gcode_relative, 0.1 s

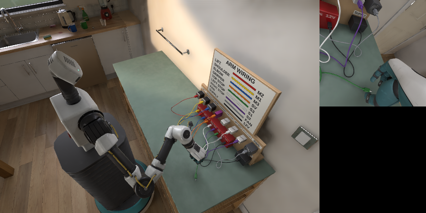R 388 -474 120, -10 3 -99, 45 -89 -7, 15, tips 15 26 124, 15 68 125, 6 43 74, -10 40 66, -21 39 59. Base. Camera -15 -741 1039, 40 57 -72, 78 -62 -6

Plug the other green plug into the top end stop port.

G91 G1 X-5.4 Y-6.9 Z-5.2 A-3.6 B4.4 C2.6 S14.3
